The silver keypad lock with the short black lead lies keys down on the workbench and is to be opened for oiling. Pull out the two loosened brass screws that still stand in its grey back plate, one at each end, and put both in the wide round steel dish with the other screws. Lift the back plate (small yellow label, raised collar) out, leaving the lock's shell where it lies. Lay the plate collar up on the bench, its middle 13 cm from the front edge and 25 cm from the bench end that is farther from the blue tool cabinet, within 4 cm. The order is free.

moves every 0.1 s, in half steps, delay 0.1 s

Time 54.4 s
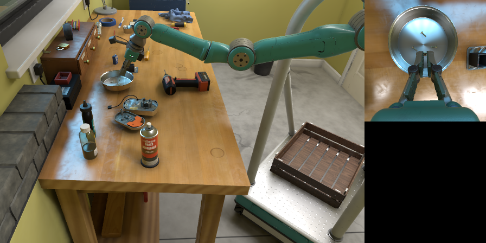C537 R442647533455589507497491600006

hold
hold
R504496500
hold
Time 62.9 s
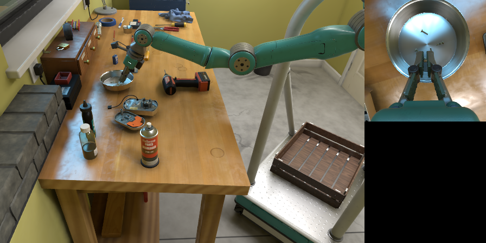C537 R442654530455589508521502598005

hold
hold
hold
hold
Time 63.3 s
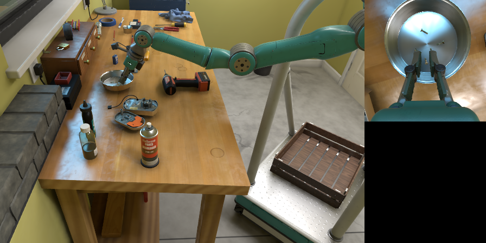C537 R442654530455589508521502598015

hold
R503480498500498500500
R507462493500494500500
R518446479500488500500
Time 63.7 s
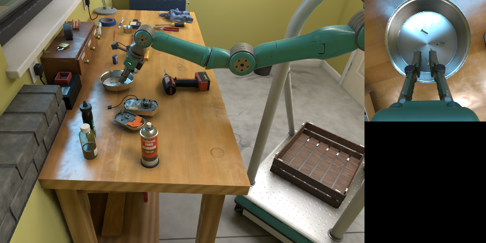C537 R442653529455589508521502598015

R528442463500482500540
R541446442500478500540
R552458429501474502540
R557472418501470502540
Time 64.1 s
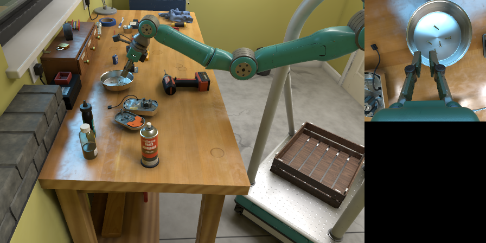C537 R447642521454589502508502600015

R559484414500468500540
R561492413498466501500
R561498413499466503500
R558502417501468502500
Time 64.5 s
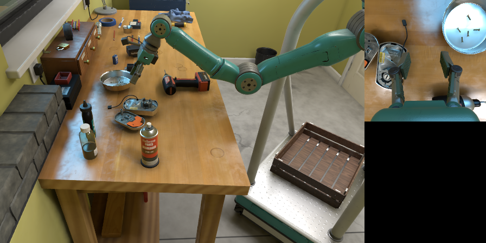C537 R459638503453588491485501599061

R556504421501472502500
R547506436498478501500
R537508450498482501500
R524508468500488500500
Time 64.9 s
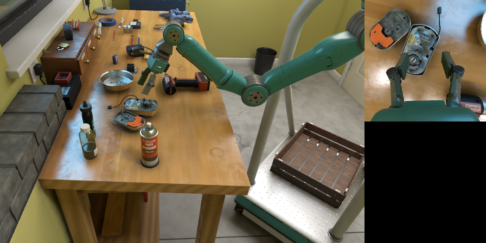C537 R470639486453587483465500594062

R516506480500492500500
R506504491
R503502498
hold
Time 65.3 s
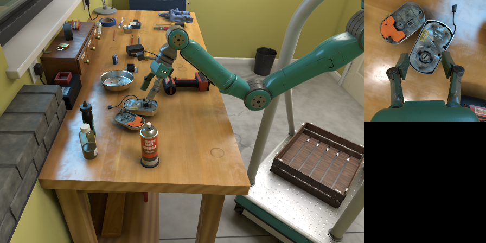C537 R473641481454587480459500591062

hold
hold
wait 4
R502510503
R502524503
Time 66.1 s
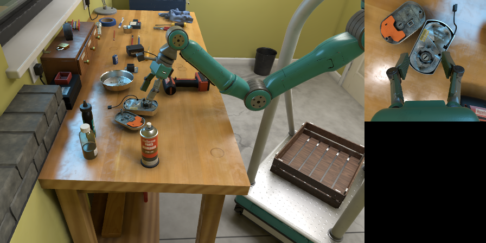C537 R474641481454587479459500591062

R503532501
R503530501500498500500
R503522501
R503514501
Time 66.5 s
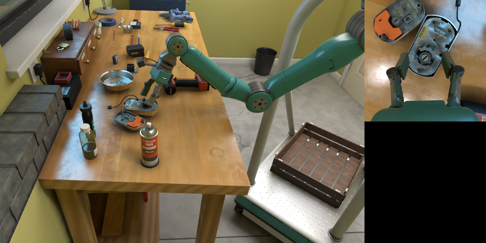C537 R474647481455587479458500591062

hold
hold
R503496501500500500466
hold
hold
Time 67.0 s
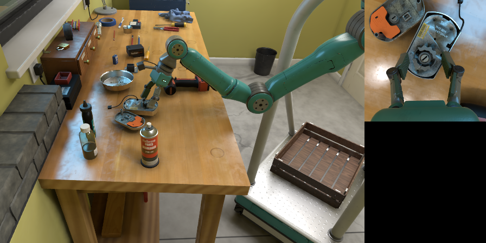C537 R474650481455587479458500591062

hold
hold
hold
hold
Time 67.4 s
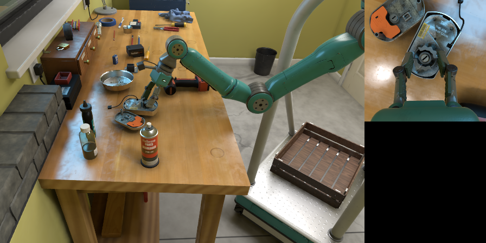C537 R474650481455587479458500591045

hold
R503496501
R503492501
R503488501
R500484500500496500500
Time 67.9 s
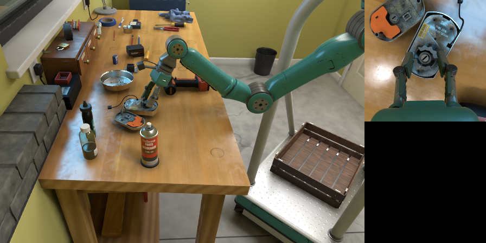C537 R474649481455587479458500591045

R501484502498484501500
R503484501498474501500
R501482502500472500500
R501480502500476500500
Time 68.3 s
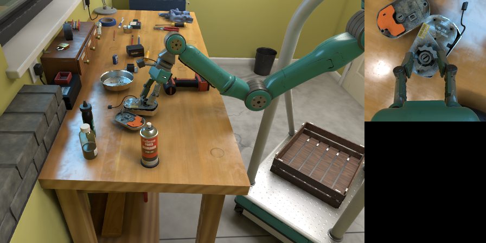C537 R474647481458587473446501584045

R504476502500482500500
R507472500501488502500
R511474495500492500500
R515482493
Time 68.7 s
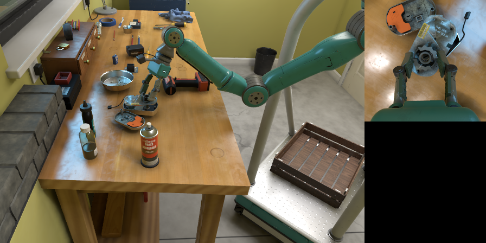C537 R474642481462587468436500577045

R509488496498498501500
R504494500
hold
hold
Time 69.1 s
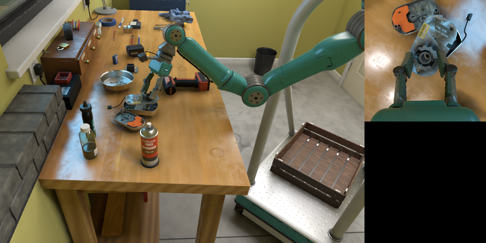C537 R475641481462587467435501576045

hold
hold
R504496500
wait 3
R516490492
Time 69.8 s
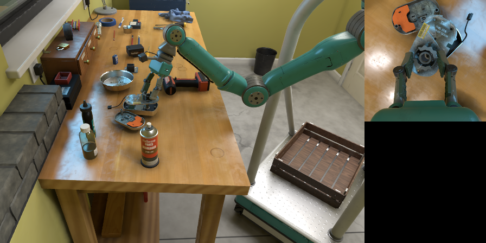C537 R475641480462587467435501576045

R535486484500502500500
R558492475501504502500
R574498467501506502500
R588506460500506500500
